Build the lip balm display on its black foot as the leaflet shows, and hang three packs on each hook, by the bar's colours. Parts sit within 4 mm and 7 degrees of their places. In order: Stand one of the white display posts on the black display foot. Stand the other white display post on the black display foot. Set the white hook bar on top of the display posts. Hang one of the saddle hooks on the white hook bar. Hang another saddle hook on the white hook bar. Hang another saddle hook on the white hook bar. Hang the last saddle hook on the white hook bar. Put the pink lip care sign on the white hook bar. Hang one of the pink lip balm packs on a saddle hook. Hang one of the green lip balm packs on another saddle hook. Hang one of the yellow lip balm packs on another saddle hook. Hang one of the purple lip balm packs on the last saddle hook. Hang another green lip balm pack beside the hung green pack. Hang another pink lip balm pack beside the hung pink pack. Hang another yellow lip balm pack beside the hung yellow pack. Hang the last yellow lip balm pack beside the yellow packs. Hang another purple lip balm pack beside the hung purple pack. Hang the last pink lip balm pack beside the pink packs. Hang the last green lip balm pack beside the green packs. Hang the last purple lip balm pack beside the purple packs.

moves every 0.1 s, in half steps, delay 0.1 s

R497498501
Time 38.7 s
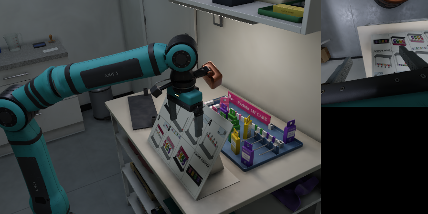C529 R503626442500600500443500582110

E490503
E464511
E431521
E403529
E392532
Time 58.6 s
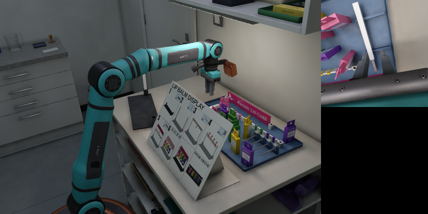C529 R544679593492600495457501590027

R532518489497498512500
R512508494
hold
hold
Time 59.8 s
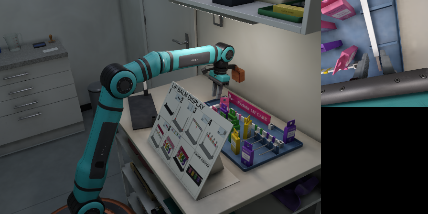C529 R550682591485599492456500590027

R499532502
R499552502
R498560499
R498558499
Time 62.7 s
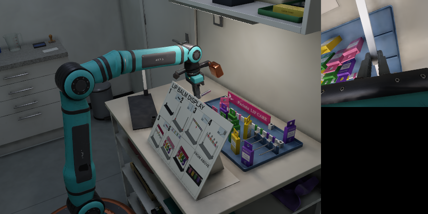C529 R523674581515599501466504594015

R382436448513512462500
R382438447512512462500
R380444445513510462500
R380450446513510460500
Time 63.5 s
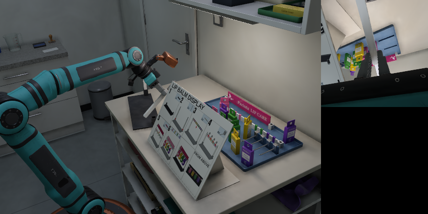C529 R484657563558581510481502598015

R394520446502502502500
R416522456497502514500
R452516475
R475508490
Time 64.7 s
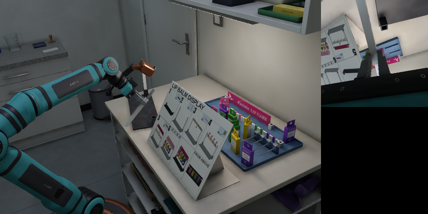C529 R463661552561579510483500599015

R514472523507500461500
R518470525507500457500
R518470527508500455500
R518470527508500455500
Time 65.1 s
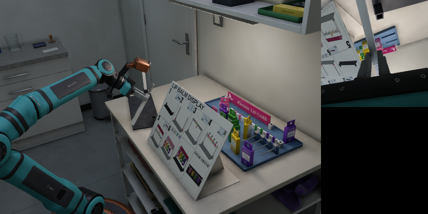C529 R465657555575565513483500599015

R515470529508500455500
R515470529510500455500
R514474527508500455500
R514476525507498457500
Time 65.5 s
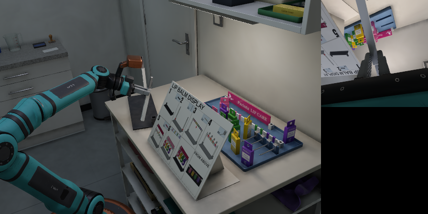C529 R468652560589543515484500599015

R511484522506498463500
R507496517505498472500
R502504511503500482500
hold
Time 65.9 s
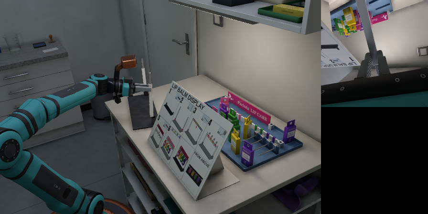C529 R471649564596521517483500599015

hold
hold
hold
R500502500
R498506500
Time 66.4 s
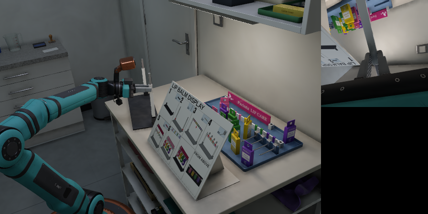C529 R471650565597517517483500599015

R498510500
R498512500
R498512500
R498512500
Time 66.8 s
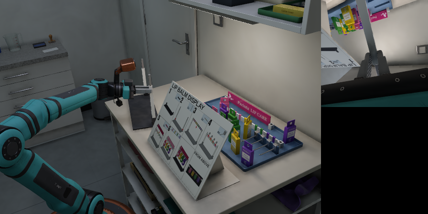C529 R471652565597517517483500599015

R498512500
R500512500
R500512500
R498512500
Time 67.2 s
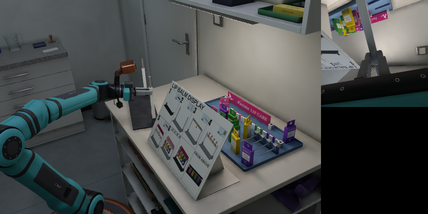C529 R471654565597517517483500599015

R498512500
R498512500
R498512500
R498512500
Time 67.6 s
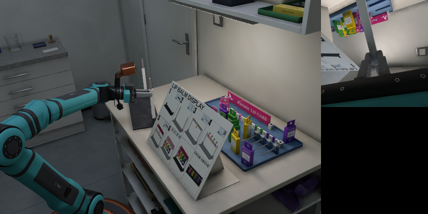C529 R471657565597517517483500599015

R498512500
R498512500
R498512500
R498512500
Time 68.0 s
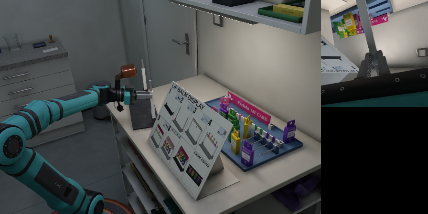C529 R471659565597517517483500599015

R498512500
R498512500
R498510500
hold
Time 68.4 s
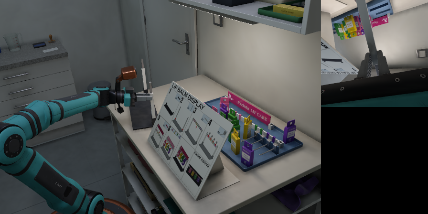C529 R471661565597517517483500599015

hold
hold
R500500500500500500512
hold
hold
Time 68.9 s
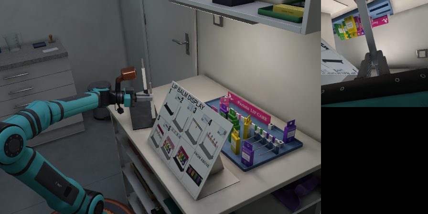C529 R471662565597517517483500599016

hold
R498498500
hold
hold
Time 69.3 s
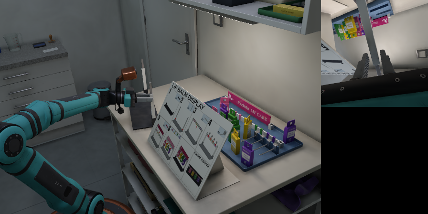C529 R471662565597517517483500599027

hold
hold
hold
hold
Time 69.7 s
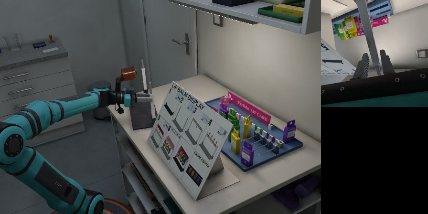C529 R471662565597517517483500599027

hold
hold
hold
hold
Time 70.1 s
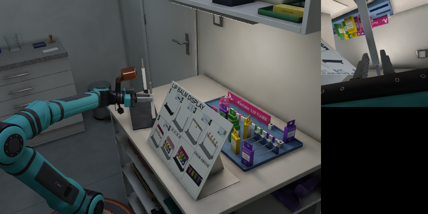C529 R471662565597517517483500599027

hold
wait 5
R496496499
R484482497
R472466495
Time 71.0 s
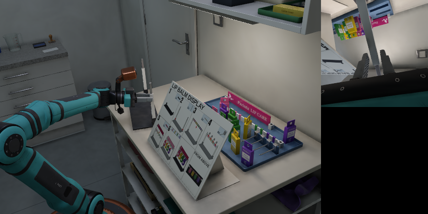C529 R471662565597517517483500599027

R467450492502500502500
R469438489505502505500
R482418485512506510500
R495398479522510516500
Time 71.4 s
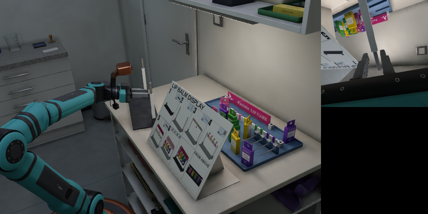C529 R466654563597519516484498599027

R512382476529512521500
R526380473531514525500
R545394477531518528500
R564418480529520531500
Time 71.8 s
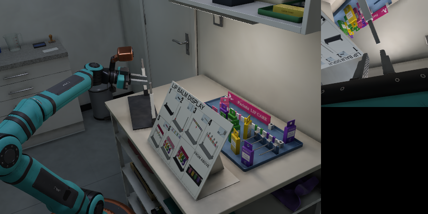C529 R468635559595528513492481598027

R587446486528522532500
R604470486525524535495
R618492491523524536500
R626506493521526535500
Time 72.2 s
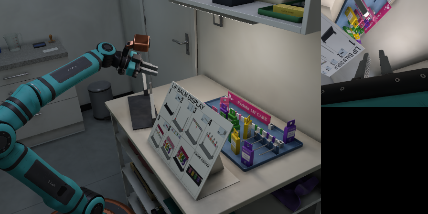C529 R483626556589545508510466593022

R632520493519526534500
R635530493517526535500
R634540491515526535500
R631546490513526534500
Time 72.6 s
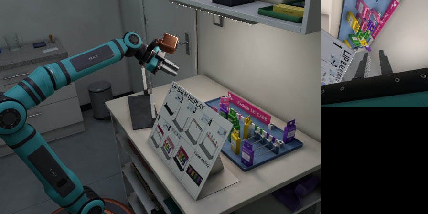C529 R505630556578563502531460586022

R628552487509528533500
R626556486508528532500
R624560486506528533500
R620564485506526532500
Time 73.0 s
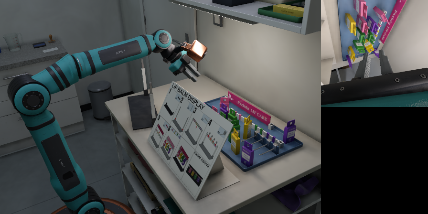C529 R526639554564577495551463577022

R617568482503526532500
R615570481502526532500
R613572481501526531500
R613572482501526530500
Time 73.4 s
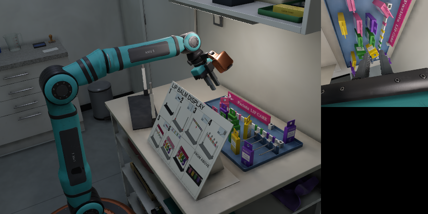C529 R547650551547588488569473568022

R611572484501526528500
R607572483501524530500
R602572483501524528500
R598574484500522527500
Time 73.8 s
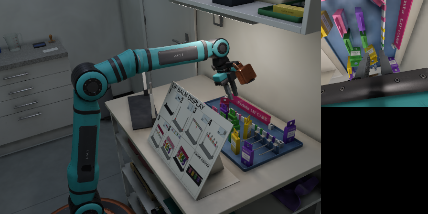C529 R565663549528594483581486556022

R589574485502520523500
R579576485502518520497
R557570484501512514500
R539562487500508509500
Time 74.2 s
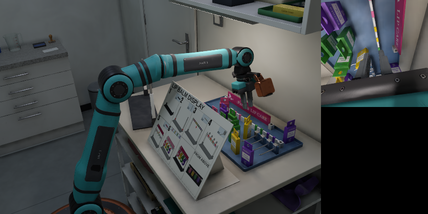C529 R581676546513598482589497546019

R517538493500504504500
hold
hold
R498498499
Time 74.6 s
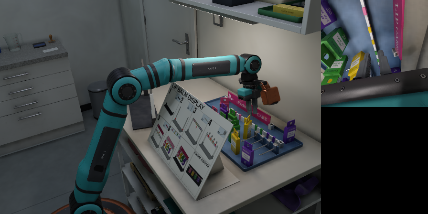C529 R584683545509598482590500544019

hold
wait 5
R496496503
hold
hold
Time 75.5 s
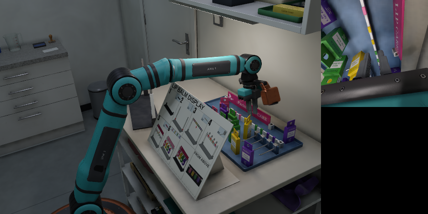C529 R584683545509598482590500544019

hold
hold
R499512497
R501530494
R503550490
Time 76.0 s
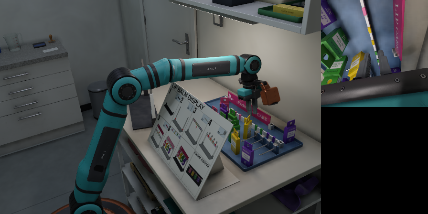C529 R585684545509598482590500544019

R503558488
R503556490
R502546492
R500528496
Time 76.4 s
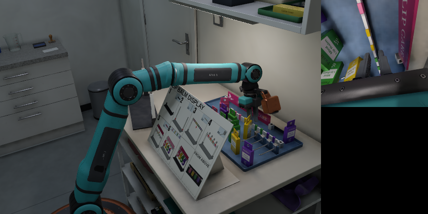C529 R586693543509598482590500544019

hold
hold
hold
R497498501498500499481
hold
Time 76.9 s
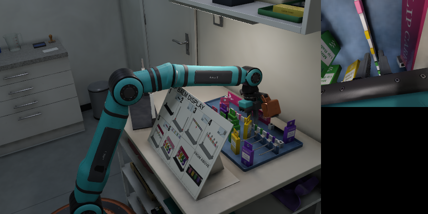C529 R586696542509598482590500544019

hold
hold
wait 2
R497474501
R497450501
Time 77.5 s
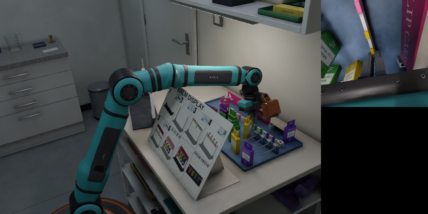C529 R586696542509598481590500544005

R494414504
R486390511
R473382524500502500500
R458382540500504500500
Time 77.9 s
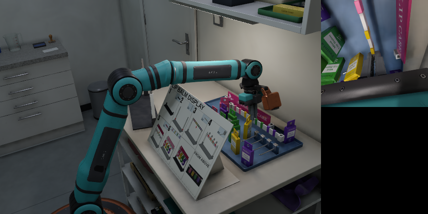C529 R585686543509598481590500544005

R440398560500508500500
R423412574500508500500
R405430582500508500500
R394442582502508501500
